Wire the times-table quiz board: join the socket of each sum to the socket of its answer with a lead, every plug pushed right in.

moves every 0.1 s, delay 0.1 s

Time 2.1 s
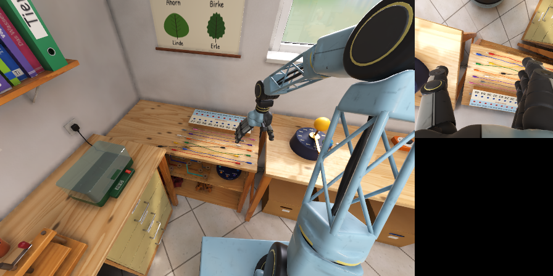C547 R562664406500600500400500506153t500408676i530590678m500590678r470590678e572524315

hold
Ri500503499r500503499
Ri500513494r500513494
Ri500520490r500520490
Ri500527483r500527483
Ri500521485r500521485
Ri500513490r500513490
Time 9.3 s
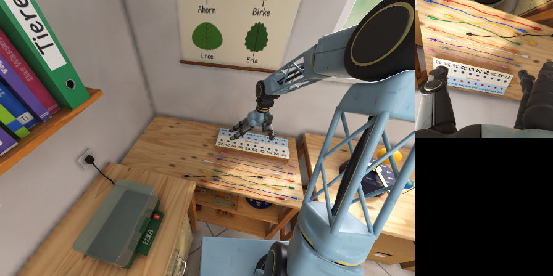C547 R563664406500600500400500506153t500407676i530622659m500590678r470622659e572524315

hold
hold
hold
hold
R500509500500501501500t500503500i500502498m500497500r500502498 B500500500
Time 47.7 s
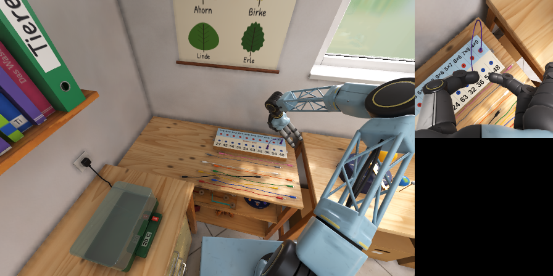C547 R613686439535593513553492416018t500479658i530624657m500519660r470625657e623567334

R480455490494499510500
R461473490498498505500
R444491490501497502500
R435500489503497502500e486489503
R435500489505499503500
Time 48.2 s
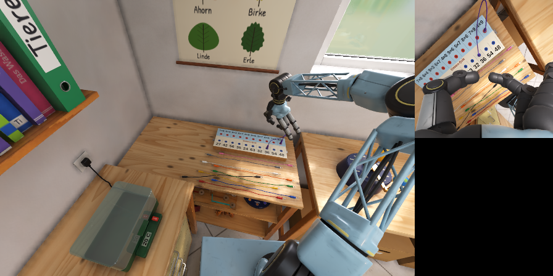C547 R597669434520598507556495418018t500479658i530624657m500519660r470625657e623559328

R438500488506501505500
R437500489506502507500
R438499489506504509500
R440500489506505511500
R441501490505506512500
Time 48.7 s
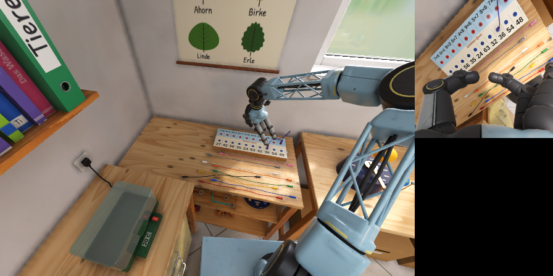C547 R564669429512598517554508416018t500479658i530624657m500519660r470625657e615553329

R442502490504507513500
R443504490503507514500e497503506
R444506490502508516500
R446510491500509517500
R448514492498509518500
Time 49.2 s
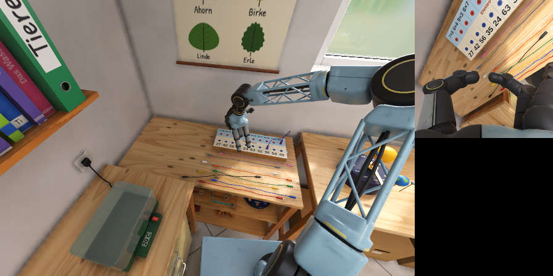C547 R533671424493597524539525411018t500479658i530624657m500519660r470625657e610553332

R450518493496509519500
R455522493493510520500
R460528494491511521500
R465533496490511521500
R472538497488512520500
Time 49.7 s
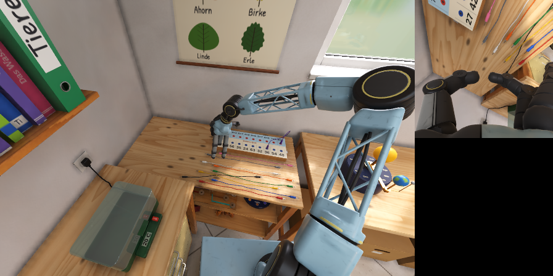C547 R507680420466592519513525404018t500479658i530624657m500519660r470625657e612564342

R480541497487513520500
R487542498486513519500
R493542499487513518500e525560510
R498541501488513516500e524560506
R500538501489512514500e524560502
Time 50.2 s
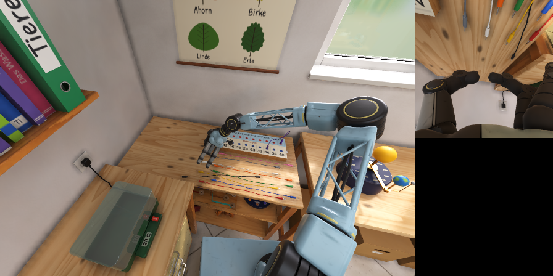C547 R496701418440580510486502401018t500479658i530624657m500519660r470625657e621593351

R502531501491509511500e520551499
R502523500494506508500e515537497
R501512500497503504500e508520498
Re503507499
hold
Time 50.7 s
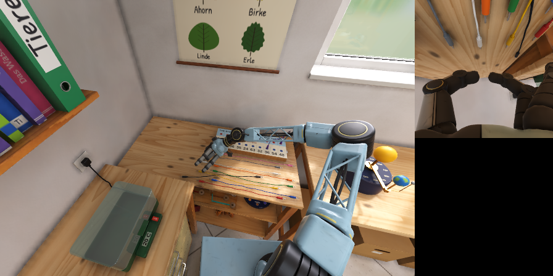C547 R496714418429570509473485405018t500479658i530624657m500519660r470625657e630615352

hold
hold
hold
hold
R501507500
R502516499
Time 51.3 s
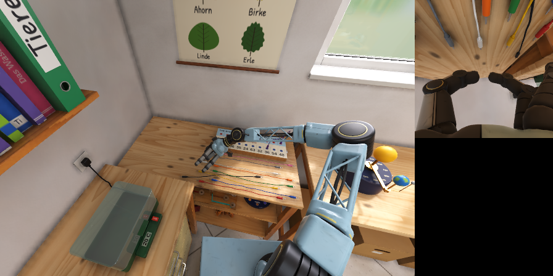C547 R496714418429570509473485405018t500479658i530624657m500519660r470625657e630615352

R503526499
R504532499499500500500
R502533499
R499531499
R497524499
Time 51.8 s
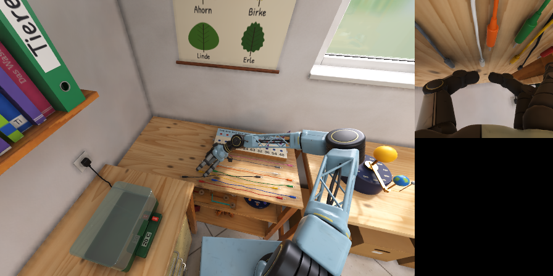C547 R497729418429570508473484405018t500479658i530624657m500519660r470625657e630625353

R496515500
R498507501
R500502500
hold
hold
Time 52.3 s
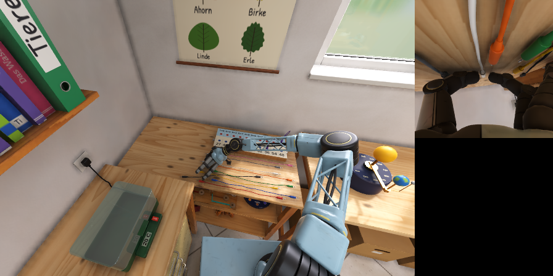C547 R496734418429570509473484405017t500479657i530624657m500519660r470625657e628630354

R500500500t500501501m500498500
R499499500t500504501m500495500
Rt500504500m500495500
Rt500504500m500495500
Rt500504500m500495500
Rt500504500m500495500
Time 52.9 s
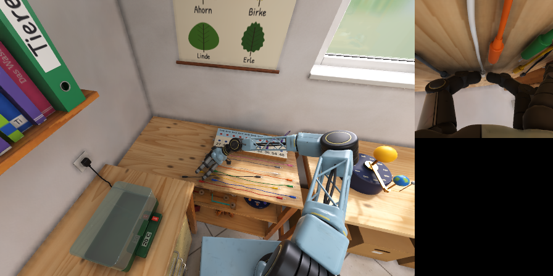C547 R496734418429570509473484405009t500483658i530624657m500514660r470625657e628629354

Rt500504500m500495500
R500501500t500502498i500499501m500495497r500499501
R500501500t500507494i500495504m500486490r500494506
Rt500512491i500493506m500478484r500493506
Rt500514491i500492506m500477484r500492506
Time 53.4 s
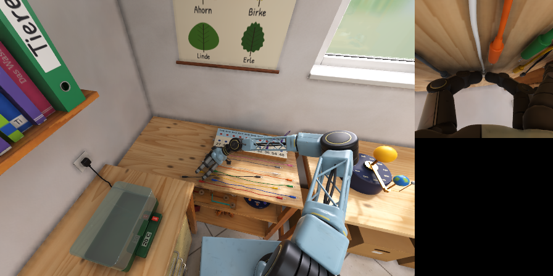C547 R496734418429570509473484405005t500484658i530623658m500512661r470623658e628629354

Rt500515491i500492506m500476484r500492506
Ri500492506r500492506
Ri500492505r500492505
R500499500i500492505r500492505
R500492500t500515490i500492505m500475483r500492505
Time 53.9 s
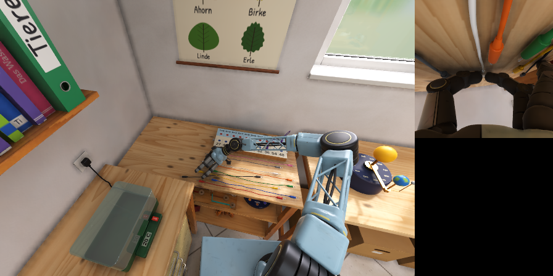C547 R496734418429570508473484405005t500484658i530613666m500512661r470610668e628629355

R500482501502499499500i500492505r500492505e500480499
R500471501505496495500i500492505r500492504e493460502
R499465500508493491500i500492504r500495502
R500462501512490485500i500492504r500497501e478436504
R503462502514488481500i500493503r500497501e477439501
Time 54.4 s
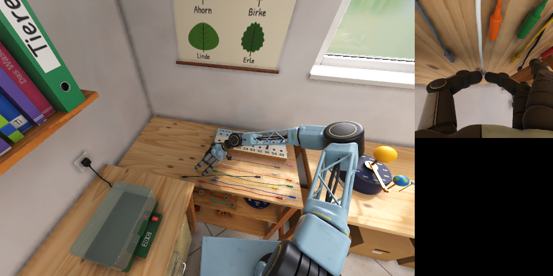C547 R496724418433574510477492403004t500484659i530601673m500512661r470598675e625615355

R506463505515488480500e480449498
R507467506514488480500e480455497
R511470509514490480500e474450496
R514471511514491479500
R519473513514491478500
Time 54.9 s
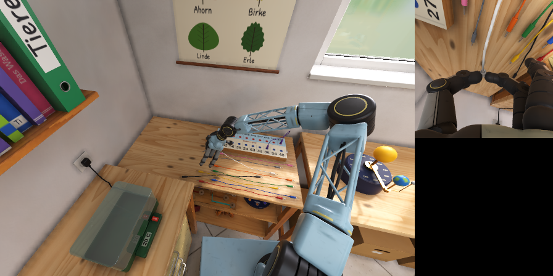C547 R500706421459589519500521402004t500484659i530594676m500512661r470595676e614588354

R523476516513492477500
R529480519512493476500
R531484522511494476500
R534489524510495476500
R536493525508497475500
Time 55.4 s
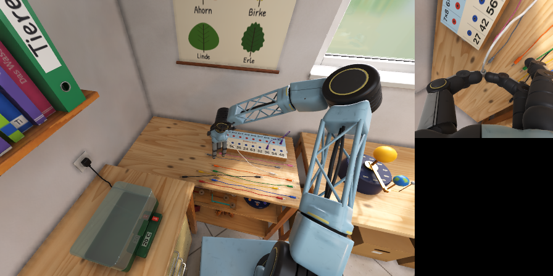C547 R513695430491593536526537411004t500484659i530594676m500512661r470595676e597564350

R537496526506499475500
R538499528504500476500
R539503529501502476500e475511516
R540506530499504477500
R539509531497506478500
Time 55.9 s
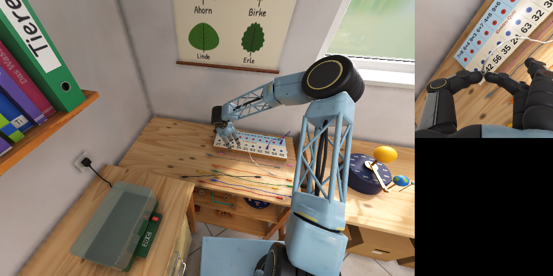C547 R534693444528585544544530415004t500484659i530594676m500512661r470595676e583561354

R539512531496508480500
R537518532495511483500
R534525533493514485500
R527531530493514488500
R518535525494513491500
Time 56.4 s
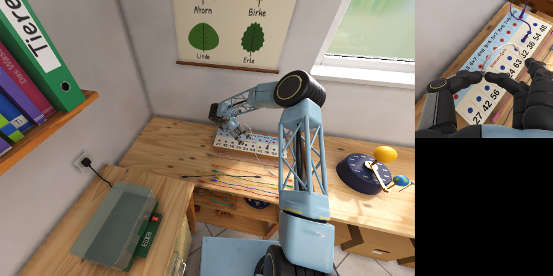C547 R554700460559575529536508407004t500484659i530594676m500512661r470595676e571579367

R512533518496511494500
R506528512498507497500
R503519507
hold
hold
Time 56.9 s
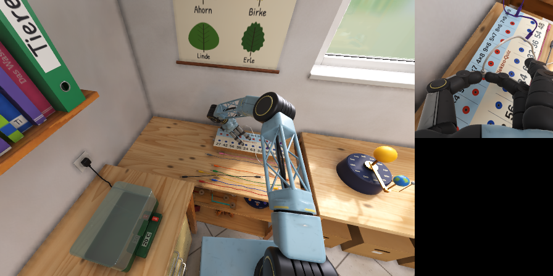C547 R560714468569571514521498402004t500484659i530594676m500512661r470595676e562601376

R500501500
R500501500
hold
Rt500516490i500507497r500508496
Ri500514493r500514492
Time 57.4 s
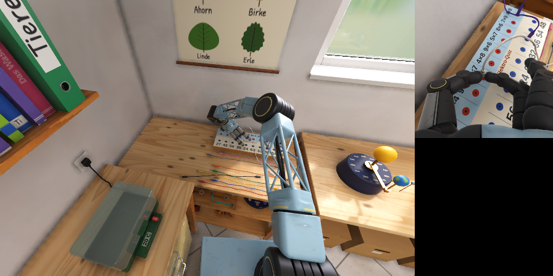C547 R560715468569571514521499402004t500484659i530594676m500512661r470595676e562601376

Ri500514492r500514492
Ri500513492r500513492
Ri500513491r500513491
Ri500512491r500512491
Ri500510492r500509493
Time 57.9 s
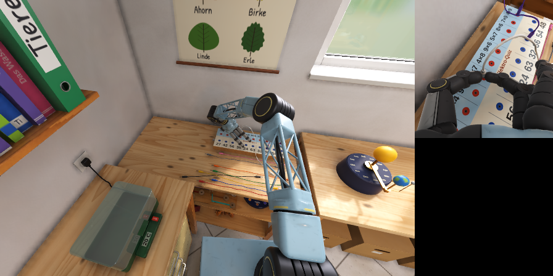C547 R560715468569571514521499402004t500485659i530614665m500512661r470615665e562601376

Rr500506495
hold
hold
R500501500499500499500
R500502500
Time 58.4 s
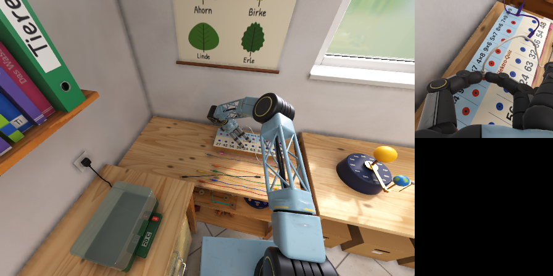C547 R560715468569571514521499402004t500485659i530623658m500512661r470624657e562601376

R499504500499500498500
R500504499499501498500
R499505499499501498500
R500504500499500498500
R500504499
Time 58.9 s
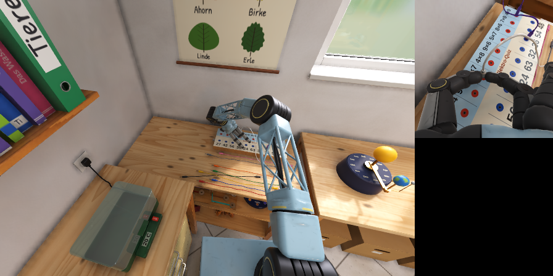C547 R560717468571569512520496402004t500485659i530623658m500512661r470625657e560604377

R501504499
R501504499
R500504500
R500503500
R500502500
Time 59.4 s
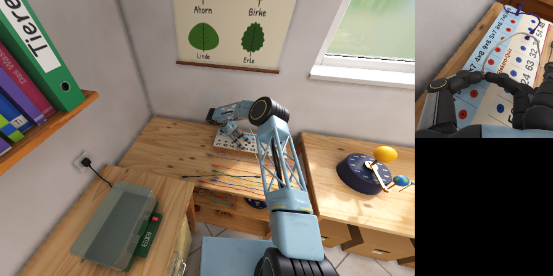C547 R560719468572568512521495402004t500485659i530623658m500512661r470625657e559606378

R501502500
R500502499
R500502499499500500500
R500502498
R501502498499500500500
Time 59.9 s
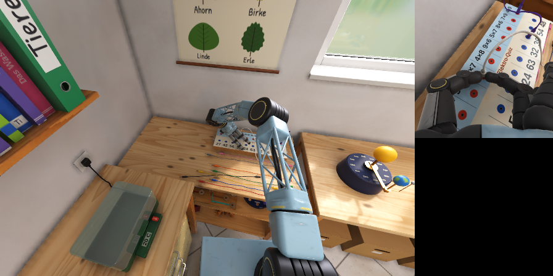C547 R560720468572568512521495402004t500485659i530623658m500512661r470625657e559607378

R501502498499500499500
R501503499
R500504499499500500500
R501505499
R501505499
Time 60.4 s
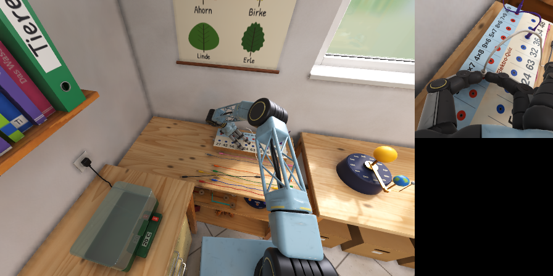C547 R560721468572568511521494402004t500485659i530623658m500512661r470625657e559607378

hold
R500502499
hold
hold
Rt500508495i500501499m500486492r500501499
Rt500499500i500501500m500499500r500501500
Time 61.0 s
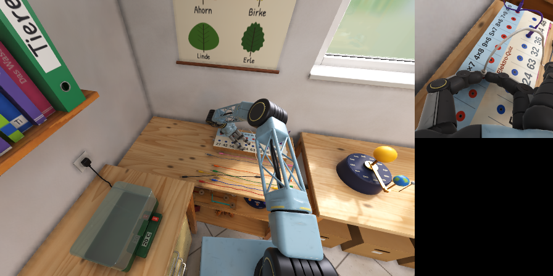C547 R560722468572568511521494402004t500485659i530623658m500512661r470625657e558608378

Ri500499500m500501500
Rt500499500r500499501
Rt500499500m500502500
Rt500498500m500502500
Rt500495500i500501499m500505499
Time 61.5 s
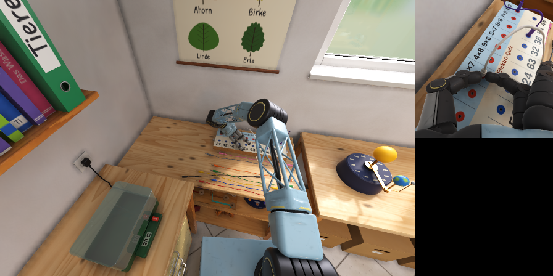C547 R560722467572568511521493402006t500484658i530619662m500513662r470625657e559608378

Rt500496500m500505499
Rt500498499i500503497
hold
R502497500i500505496
R503492500499499501500i500506495
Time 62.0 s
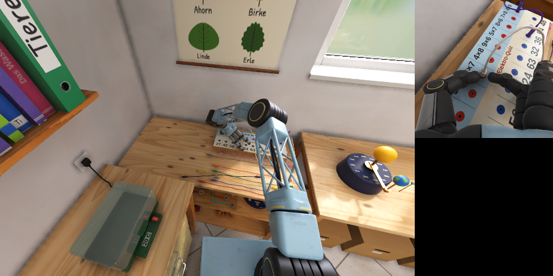C547 R560722467572568511521493402015t500480658i530616665m500518661r470624657e558608378

R505489500498498502500i500506495m500500499
R507489500497497502500i500505496
R506492501i500505496
Ri500504496
hold
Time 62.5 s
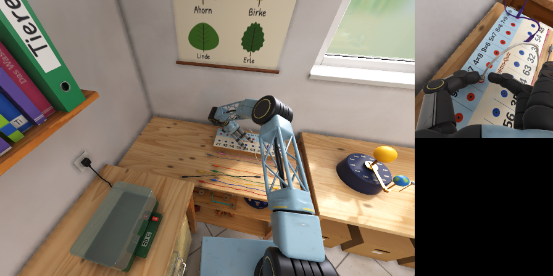C547 R563718468571570511524491403015t500480657i530622659m500518660r470624657e562604377

Ri500503497
Ri500503497
Rt500503500m500497500
Rt500505500m500495500
Ri500504496
Rt500504500m500495500
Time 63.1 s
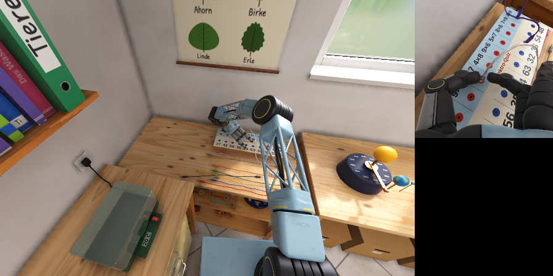C547 R563718468571570511524491403011t500482657i530620661m500516660r470624657e562604377

Rt500499500m500495500
Rt500498500m500499500
Rt500505497i500503497m500492495r500497502
Rt500511494i500499500m500485490r500493506
Rt500516491i500496503m500479486r500492506
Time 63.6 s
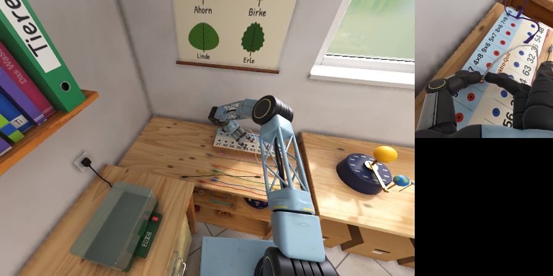C547 R563718468570570511524491403005t500483658i530619662m500511660r470623658e562604377

Ri500495504r500492506
R500501499t500515491i500496503m500481489r500492506
R499504499t500515491i500497502r500492505
R500507499r500492505
R500509499t500515491i500499500r500492505
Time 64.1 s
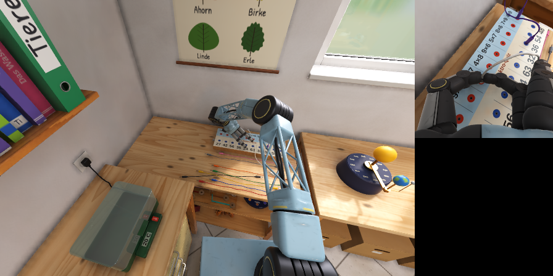C547 R563718468571570511524491403000t500485658i530609669m500507657r470611667e562604377

R500511499r500492505
R500512499r500492504
R500513499i500504497r500491504
R500512499
R500510499
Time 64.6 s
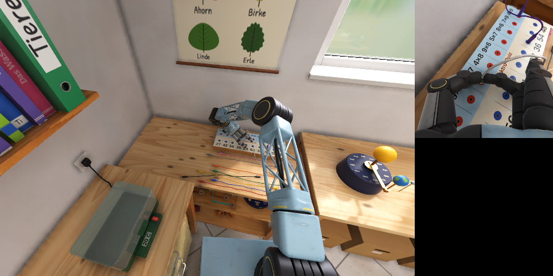C547 R564720468571570511524492403000t500486657i530602674m500507656r470598674e562606378

hold
R500510499499499500500
hold
hold
R500505499t500512493i500503498m500484492r500502500
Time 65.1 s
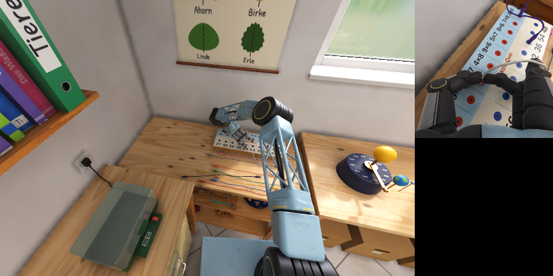C547 R564720469570570512524492403000t500486657i530602674m500507656r470595675e563606378

R500501500t500505497i500513492m500495498r500511494
R500499500t500496500i500520485m500507503r500521488
R499498500t500493501i500518487m500511504r500521487
R493493498t500493501m500512504r500515490
R485486495i500506495m500507502r500510492
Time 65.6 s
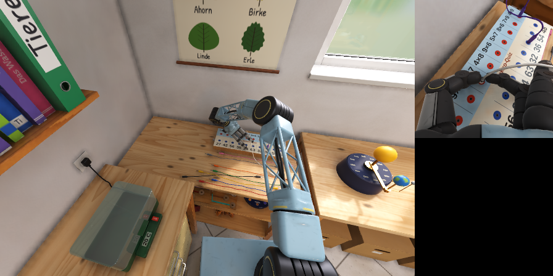C547 R564719468570570511525491403011t500481657i530617664m500515659r470617663e563605377

R477474490t500498500i500505496m500502500
R474464486i500505496
R475451482
R481447477r500501499
R500460467498501499500e514460483
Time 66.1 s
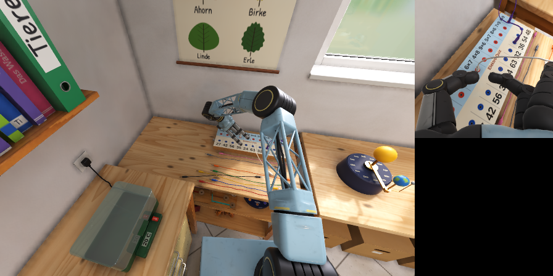C547 R552702461570570512525492404018t500478658i530624658m500519660r470624657e560593374

R522479458497502498500
R537494452496503498500
R540498449497504497500
R541500448497506497500
R541501448498507497500
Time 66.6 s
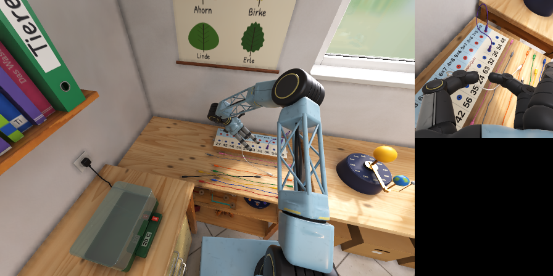C547 R565693438573568508522488403018t500478658i530625657m500519660r470625657e570574365

R542502448499508498500
R541505448499509498500
R541512450499511499500e525493489
R539519453499512500500e526500493
R535530459498513501500e525511499
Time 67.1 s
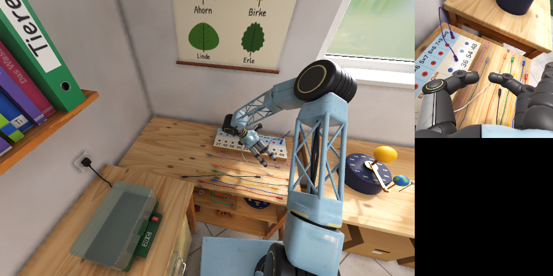C547 R585696412575566496507487401018t500478658i530625657m500519660r470625657e582564356

R528540466498513502500
R519547478498512503500
R510546489499510504500
R504537496499507503500
R501527499499504503500
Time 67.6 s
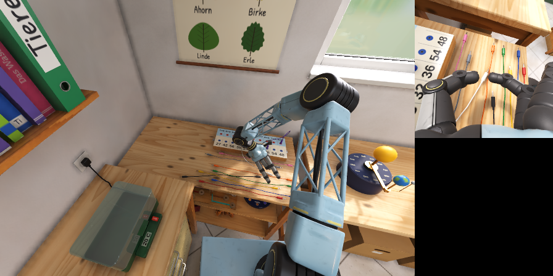C547 R596717398570569480488484402018t500478658i530625657m500519660r470625657e591575359

R500514500
hold
hold
hold
hold
hold
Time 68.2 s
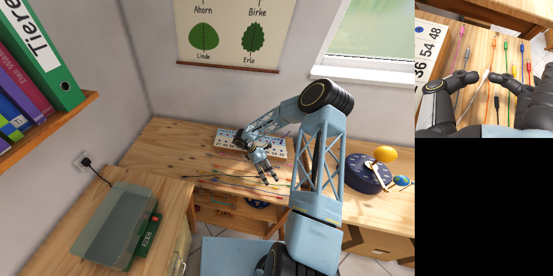C547 R596723398568570478486483402018t500478658i530625657m500519660r470625657e593580362

hold
R500503498500504500500
R501507497500508500500
R501509497500513499500
R501509497501517499500e508518505
R501509498501519500500
